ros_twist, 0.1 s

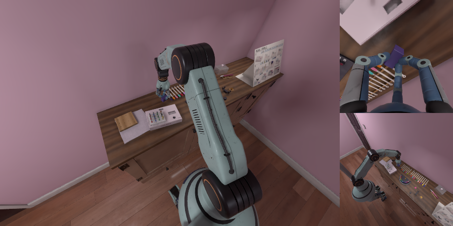R 583 -113 68, 0 -1 -100, 97 26 0, 16, tips 0 -24 146, 7 10 142, -6 10 143. Base. Head -31 52. Camera 36 170 645, 53 -32 -78, -52 -85 0

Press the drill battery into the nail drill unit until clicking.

twist: {linear: {x: -0.212, y: 0.026, z: 0.089}, angular: {x: 0.00, y: -0.02, z: -0.77}}
gripper: {position: 0.002}
thumb: {thumb_x: 0.000, thumb_y: 0.000, thumb_z: 0.000}
index: {index_x: 0.000, index_y: 0.000, index_z: 0.000}
middle: {middle_x: 0.000, middle_y: 0.000, middle_z: 0.000}
cmd_vel: {linear: {x: 0.000, y: 0.000}, angular: {z: 0.00}}
head: {pan: 0.00, tilt: 0.00}
